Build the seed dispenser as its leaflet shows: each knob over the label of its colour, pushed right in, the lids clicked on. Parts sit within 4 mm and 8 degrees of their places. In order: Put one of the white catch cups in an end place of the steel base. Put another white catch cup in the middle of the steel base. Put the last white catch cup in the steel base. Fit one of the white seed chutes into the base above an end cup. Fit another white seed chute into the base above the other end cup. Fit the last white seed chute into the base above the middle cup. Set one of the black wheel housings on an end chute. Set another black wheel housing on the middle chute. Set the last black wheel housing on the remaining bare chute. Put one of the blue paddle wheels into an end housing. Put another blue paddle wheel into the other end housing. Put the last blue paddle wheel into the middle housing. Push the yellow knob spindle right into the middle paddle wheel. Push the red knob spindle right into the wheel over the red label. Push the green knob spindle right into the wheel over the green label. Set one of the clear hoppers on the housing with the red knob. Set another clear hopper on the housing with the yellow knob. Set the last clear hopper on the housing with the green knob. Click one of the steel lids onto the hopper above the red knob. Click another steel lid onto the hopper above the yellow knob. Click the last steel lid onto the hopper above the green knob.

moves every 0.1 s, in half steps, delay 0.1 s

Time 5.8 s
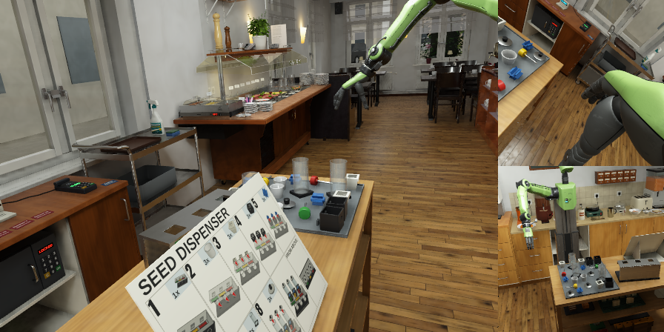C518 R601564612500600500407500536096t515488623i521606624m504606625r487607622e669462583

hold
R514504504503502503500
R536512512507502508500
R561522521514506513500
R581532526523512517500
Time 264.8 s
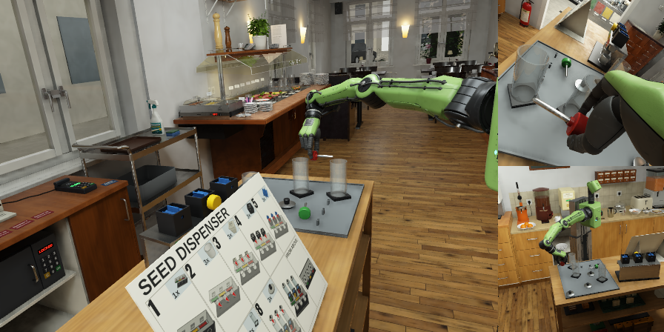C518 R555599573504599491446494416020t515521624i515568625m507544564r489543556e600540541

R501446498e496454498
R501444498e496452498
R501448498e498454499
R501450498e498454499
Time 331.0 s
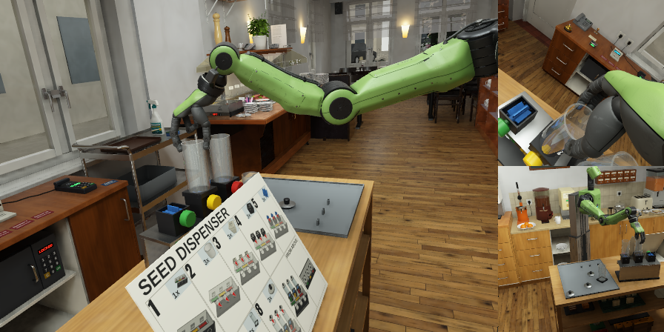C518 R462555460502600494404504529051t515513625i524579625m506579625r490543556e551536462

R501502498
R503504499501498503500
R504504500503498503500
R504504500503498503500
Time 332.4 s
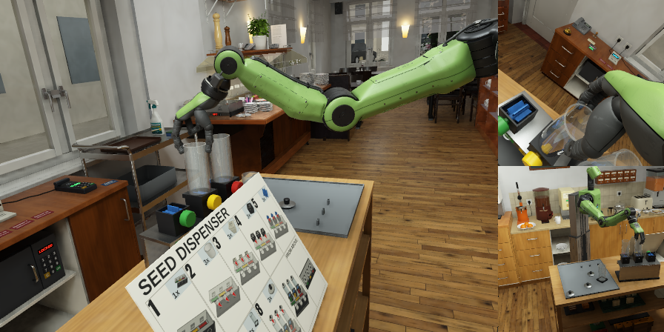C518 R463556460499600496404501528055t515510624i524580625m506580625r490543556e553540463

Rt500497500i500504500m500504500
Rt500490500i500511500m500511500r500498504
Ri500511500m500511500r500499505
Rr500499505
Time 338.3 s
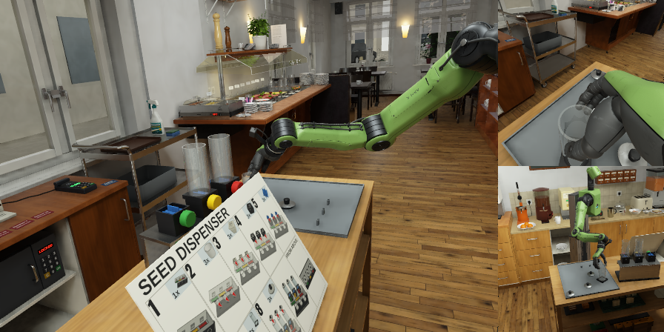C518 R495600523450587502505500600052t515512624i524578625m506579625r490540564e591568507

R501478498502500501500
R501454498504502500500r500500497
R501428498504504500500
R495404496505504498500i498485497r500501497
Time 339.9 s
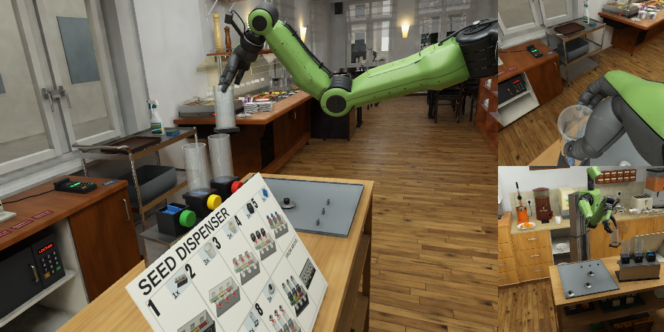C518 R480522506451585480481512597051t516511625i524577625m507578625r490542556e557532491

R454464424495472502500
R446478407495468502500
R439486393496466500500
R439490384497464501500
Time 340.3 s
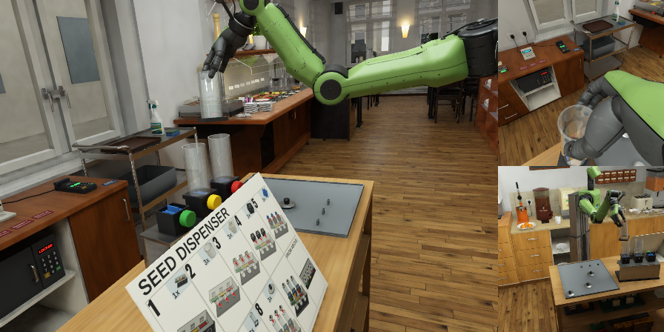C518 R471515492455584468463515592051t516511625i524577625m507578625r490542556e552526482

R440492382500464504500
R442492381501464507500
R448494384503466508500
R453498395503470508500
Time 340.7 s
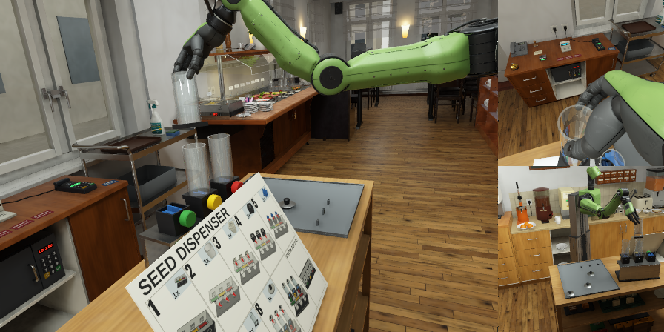C518 R458513465465583456438514577051t516511625i524577625m507578625r490542556e548516464

R462508410503476508500
R472522432504482506500
R480542453505490504500
R487568472504496502500
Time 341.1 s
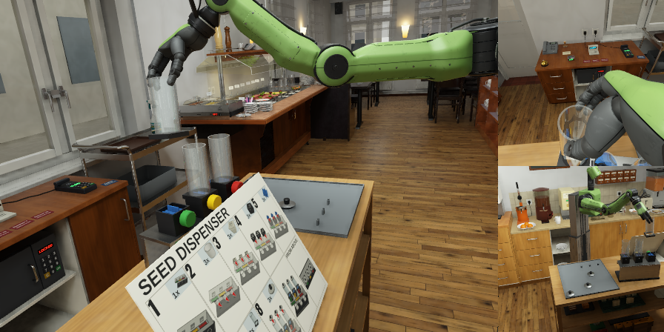C518 R451515449469583453426510567051t516511625i524577625m507578625r490542556e547514458

R492596483
R495610491504502500500
R499608497
R504592500502502501500
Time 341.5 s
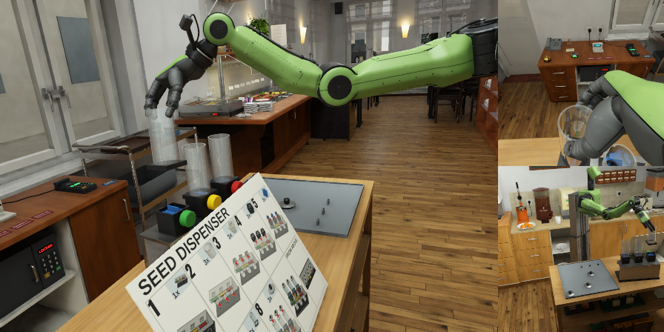C518 R449533445469584455425507566051t516511625i524577625m507578625r490542556e549526456

R506570501502502501500
R504544500
R503520499
hold
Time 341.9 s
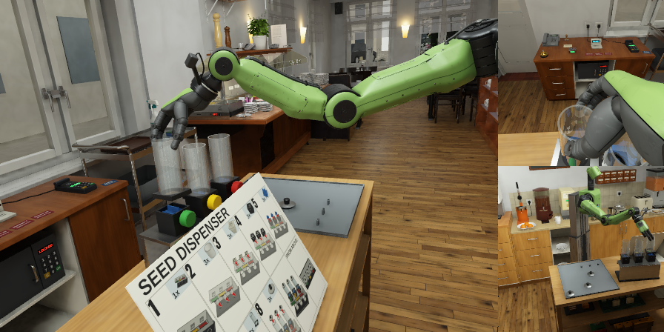C518 R450550445468584457426506567051t516511625i524577625m507578625r490542556e552538457

hold
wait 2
R500498500
B500500504
B500500508
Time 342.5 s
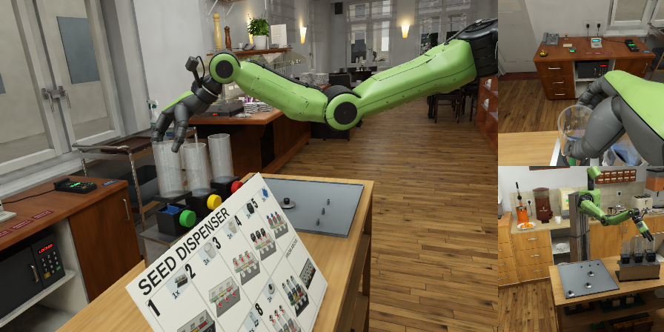C518 R450550445468584457426506567051t516511625i524577625m507578625r490542556e552538457

B500500509
hold
hold
hold
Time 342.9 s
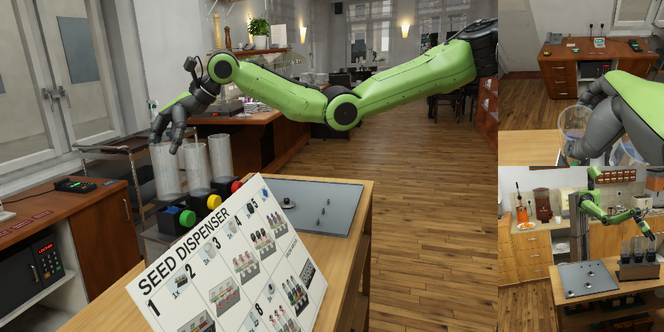C518 R449550440469584456424506565051t516511625i524577625m507578625r490542556e551538455

hold
hold
hold
R499506502
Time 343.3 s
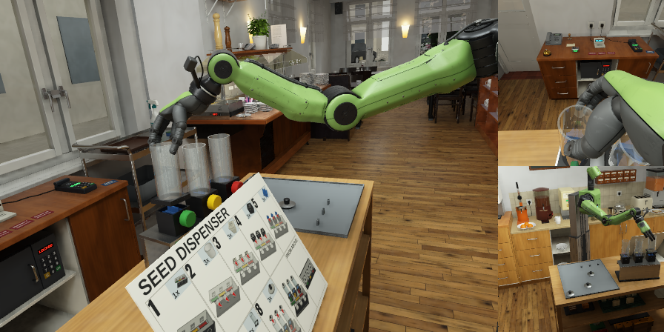C518 R449550441469584456425506565051t516511625i524577625m507578625r490542556e551538455

R498512504503498499500
R498516504
R499514502
hold
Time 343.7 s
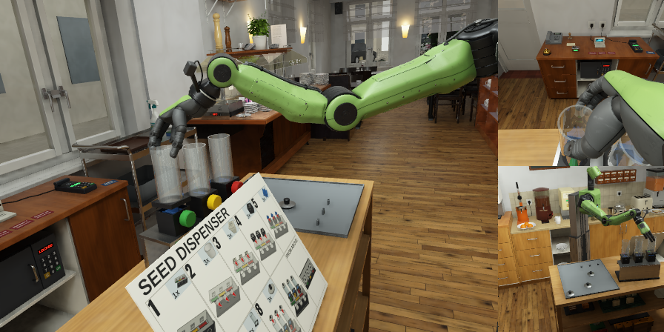C518 R449552441470585457424506565051t516511625i524577625m507578625r490542556e551538455

hold
hold
hold
R500502500498502499500
R501504503
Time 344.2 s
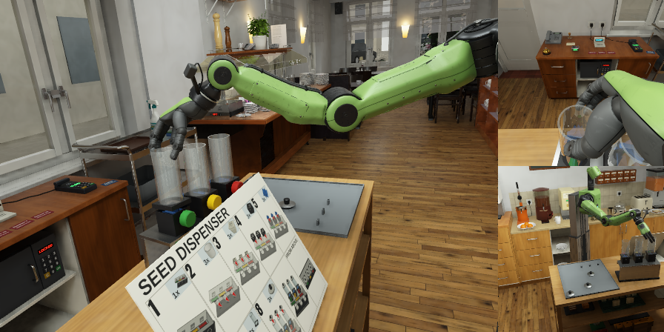C518 R449553442470585457424506565051t516511625i524577625m507578625r490542556e551539455

R501504503498502499500
R502504501
R501504498
R502502496
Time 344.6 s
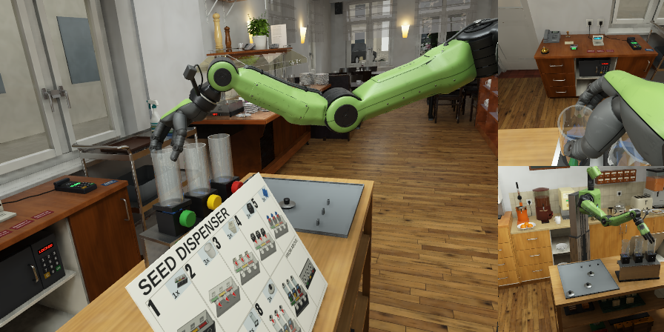C518 R449554442469585457425507566051t516511625i524577625m507578625r490542556e552539456

R501502494
R501502494
R502502495
hold
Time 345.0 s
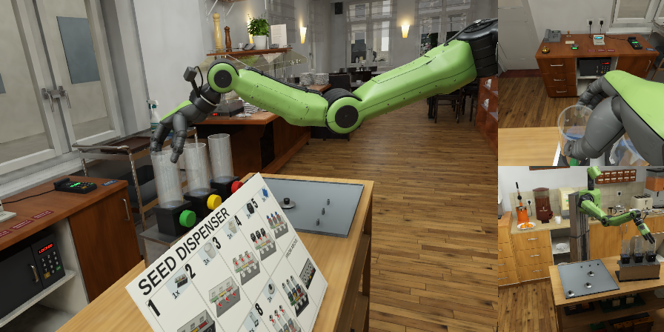C518 R449555441470585456425507566051t516511625i524577625m507578625r490542556e552540455

R502500496
R501502498
R501504498
R502504501501498503500
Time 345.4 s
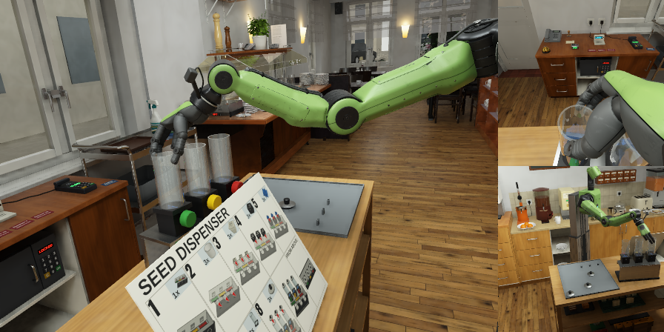C518 R449556441470585456425507566051t516511625i524577625m507578625r490542556e552540455

R503502499503498503500
hold
R503500499502498501500
hold
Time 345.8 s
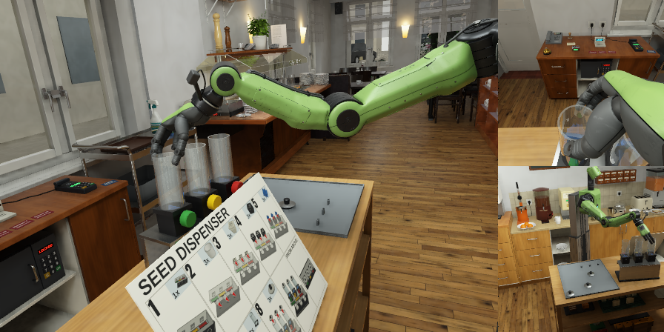C518 R450556441469585457424505565051t516511625i524577625m507578625r490542556e553542455

R500500500500500500500
hold
Rt500524496i499489498m499488497r500501500
Rt500508499i500496499m500496499
Rt500499500i500501500m500501500r500499500
Rt500498500i500502500m500502500r500499500
Rt500498500i500503500m500503500
Rt500497500i500504500m500504500
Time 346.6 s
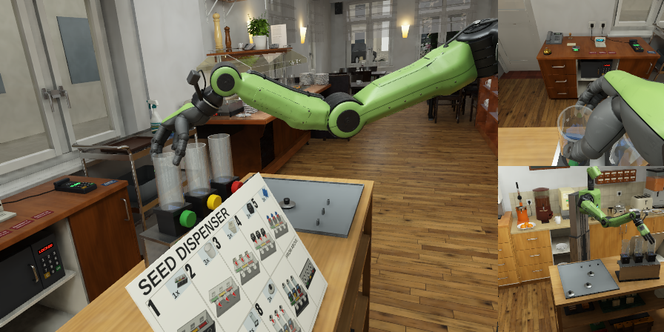C518 R450556441469585457424505565056t516508624i524579625m506580625r490542556e553542455

Rt500490500i500512500m500512500r500499504
Ri500512500m500512500r500499505
Rt499495500r500500507
Rt499500500r500499506
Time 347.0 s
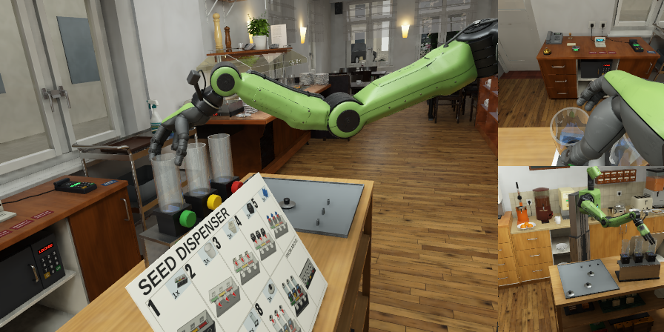C518 R450556441469585457424505565077t516499625i524591625m506592625r490541560e553542455

R500498500
R500486500
R500472500r500500501
R500460500
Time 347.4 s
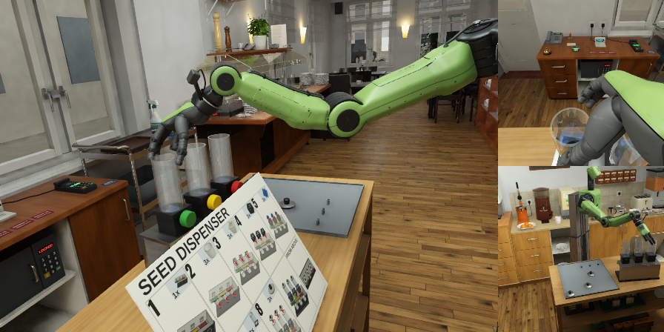C518 R450554441469585457424505565078t515500625i524593625m506593625r490540565e552541455

R502456501i499501500
R503460508
R503470521502502496500
R506478545503506493500
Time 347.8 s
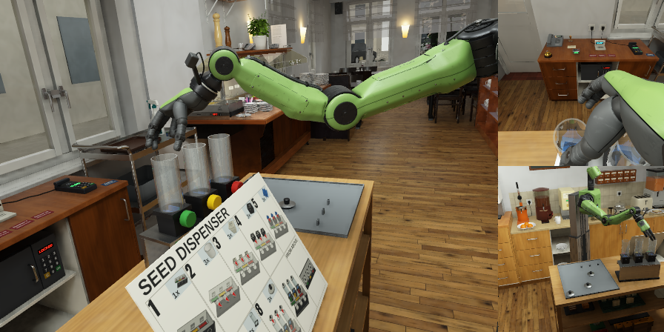C518 R450546442469585457424505565078t515500625i523593625m506593625r490540566e551536456

R510486569504510491500
R518494596505516489500
R522496616507518485500
R527498624507520485500
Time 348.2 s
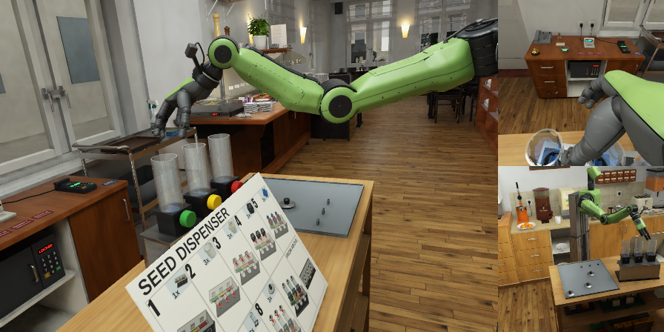C518 R453544458471588463430508571078t515500625i523593625m506593625r490540566e550534464

R530498626507520485500
R533500625507520485500
R534504623506520487500
R535516615506520487500
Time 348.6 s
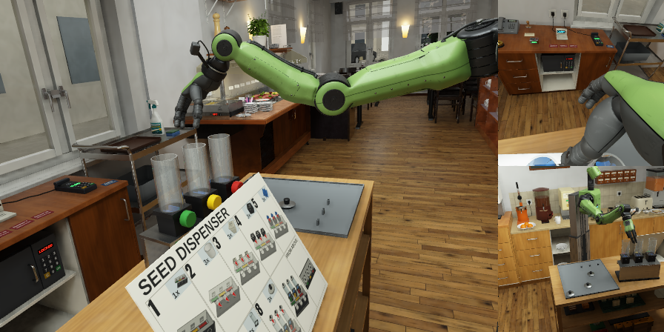C518 R459543484476592470442511581078t515500625i523593625m506593625r490540566e551531476

R537532607506520487500
R536554598508520488500
R539572593508520486500
R541584587509518484500
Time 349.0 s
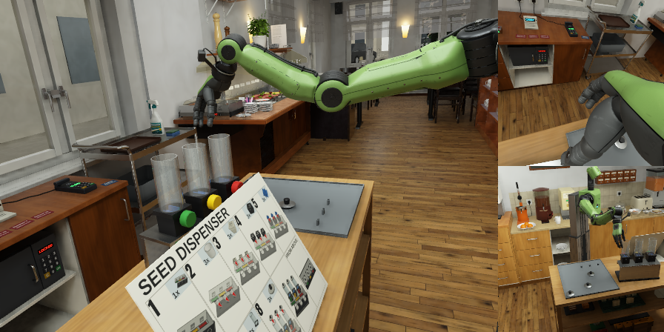C518 R466550504480595477454512588078t515500625i523593625m506593625r490540566e554532484

R542586585510518487500
R543588584510518487500
R545588584511516490500
R548586583511516490500
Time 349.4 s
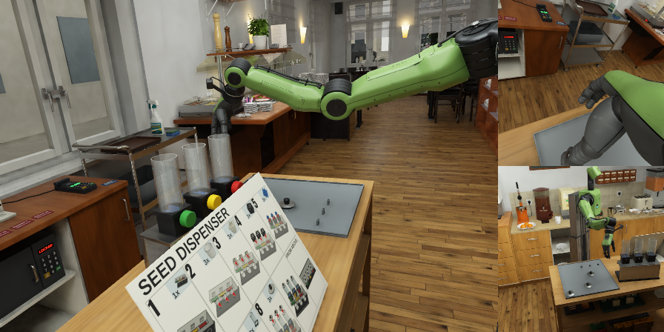C518 R474568522487598485467510594078t515500625i523593625m506593625r490540566e559539492

R550586582513516491500
R551584581512514492500
R552582579514512493500
R549574571513510495500
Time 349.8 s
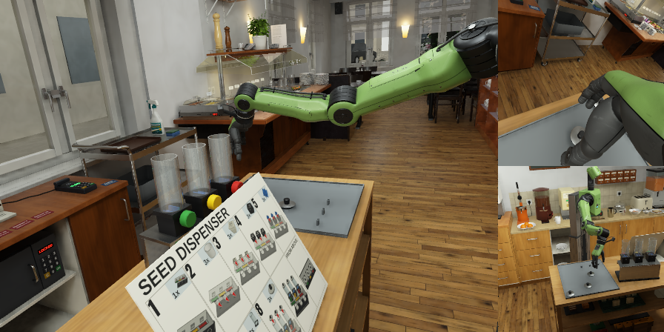C518 R485586540493600495478504598078t515500625i523593625m506593625r490540566e566545499

R546564563512508497500
R538550551510506498500
R529536537507504499500
R515520520
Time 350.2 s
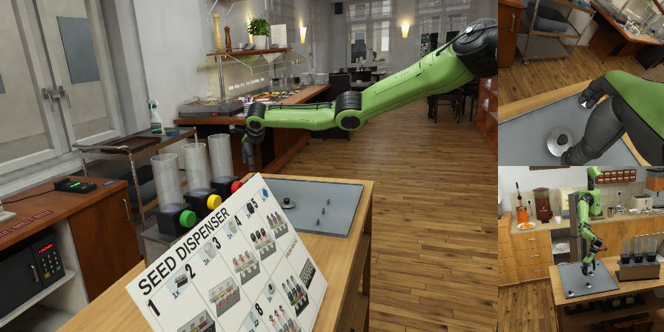C518 R494600554495600503484496599078t515500625i523593625m506593625r490540566e572549504

R506506505
hold
R501498498
hold
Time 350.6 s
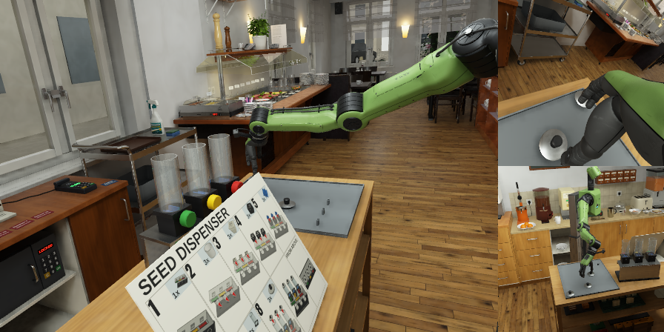C518 R496602557496600505485495599078t515500625i523593625m506593625r490540566e573550505

hold
Rt500508500i500491500m500492500
Rt500511500i500487500m500488500
Rt500511500i500488500m500488500
Rt500510500i500488500m500488500
Rt500510500i500490500m500489500
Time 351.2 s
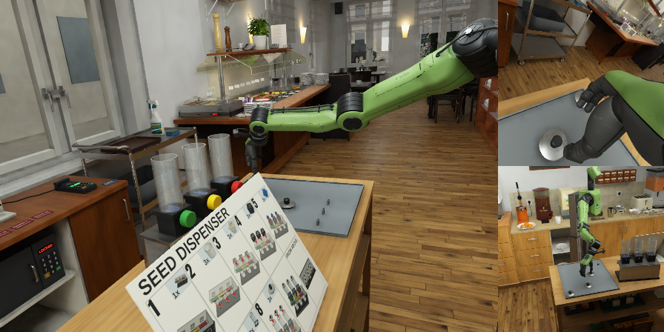C518 R496602557496600505485495599055t515511625i523580625m506581625r490540566e573550505

Rt500509500i500495500m500495500
Rt500499500
Rt500506499i500495500m500495499r500500499
Rt500503500i500498500m500498500r500500501
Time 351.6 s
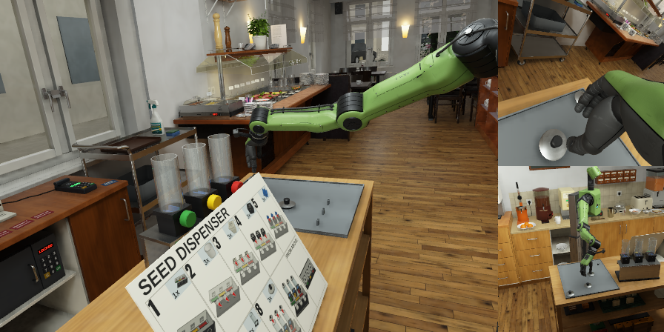C518 R496602557496600505485495599040t515519625i523573625m506574625r490540566e573550505

Rt501509499i500496500m500496499r500500499
Rt500501500i500501500m500501500r500500501
hold
R499512502
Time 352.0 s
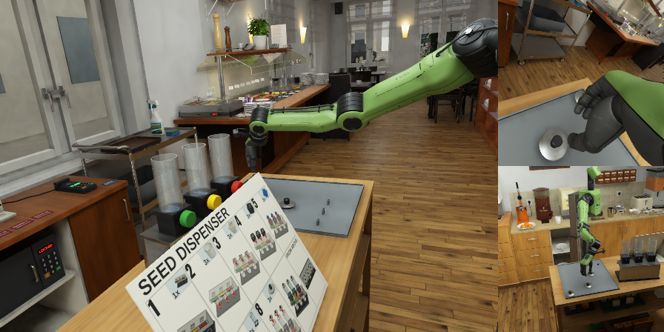C518 R496602557496600505485495599030t516525624i523570625m506570625r490540565e573550505

R498536505497498503500
R498562505493496506500
R499578502490494507500
R503578497492494507500
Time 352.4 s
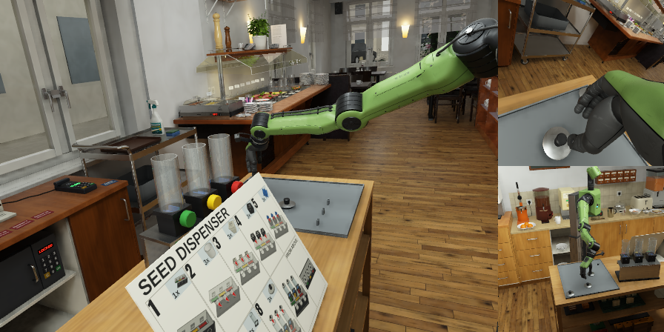C518 R496609557494600502484497599033t515523624i523571625m506571625r490540566e571550503

R504562495494494508500
R503544497497496507500
R503528499498496508500
R503518499
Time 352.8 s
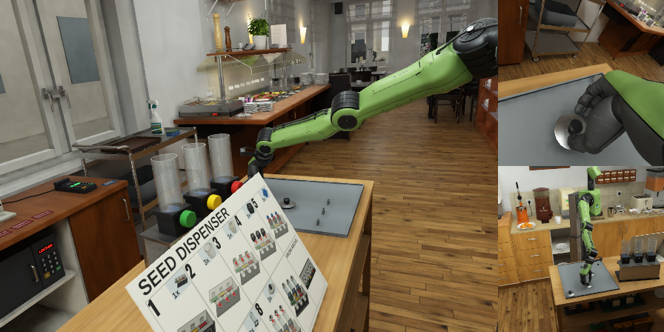C518 R496623557489599497480501598034t515523624i523571625m506571625r490540566e568548499

hold
hold
R500502500m500500501
hold
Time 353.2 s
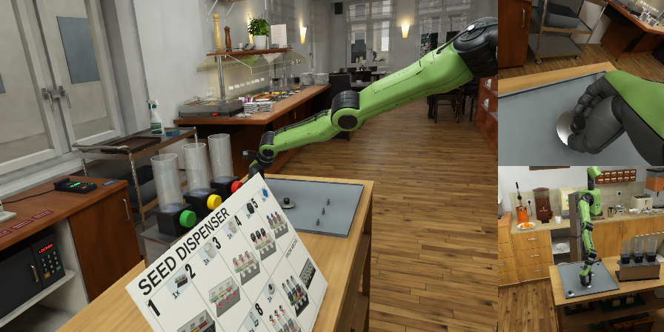C518 R496625557486599497479500598034t515523624i523571625m506572625r490540566e568548499

hold
Rt500504500i500495500m500496501
Rm500496500
Rt500504500i500495500m500495500
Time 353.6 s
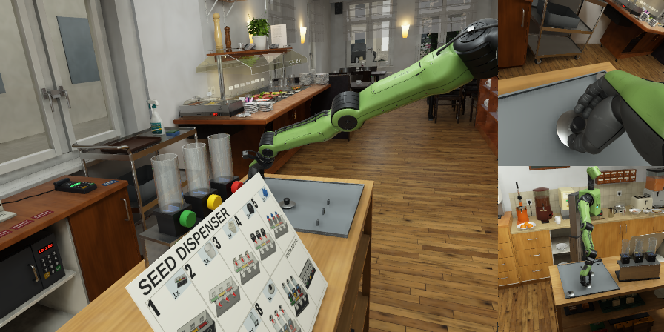C518 R496624557486599497479500598032t515523624i523570625m506570625r490540566e568548499

Rt500504500i500495500m500495500
Rt500504500i500495500m500495500
Rt500504500i500495500m500495500
Rt500499500i500495500m500495500
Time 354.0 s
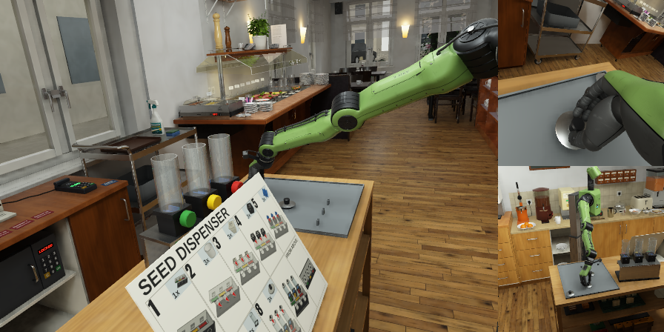C518 R496624557486599497479500598021t515528624i523562626m507565625r490540566e568548499

Ri500495500m500495500
Ri500494500m500495500
Ri500499500m500495500
Rm500495500
